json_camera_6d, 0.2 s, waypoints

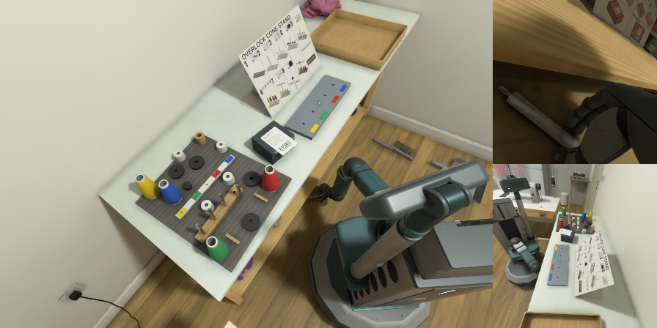R 502 202 1737, 3 55 83, -12 -82 55, 32, tips 15 23 125, 21 70 126, 4 70 126. Base. Camera 1636, -11 -54 -83
{"arm": {"position": [0.502, 0.202, 1.737], "rotation": [-0.992, 0.121, -0.041, -0.123, -0.824, 0.553], "gripper": 0.032, "thumb": [0.015, 0.023, 0.125], "index": [0.021, 0.070, 0.126], "middle": [0.004, 0.070, 0.126]}, "base": [0.000, 0.000, 0.000]}

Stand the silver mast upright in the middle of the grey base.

{"arm": {"position": [0.503, 0.206, 1.743], "rotation": [-0.992, 0.122, -0.043, -0.125, -0.824, 0.552], "gripper": 0.032, "thumb": [0.015, 0.023, 0.125], "index": [0.021, 0.070, 0.126], "middle": [0.004, 0.070, 0.126]}, "base": [0.000, 0.000, 0.000]}
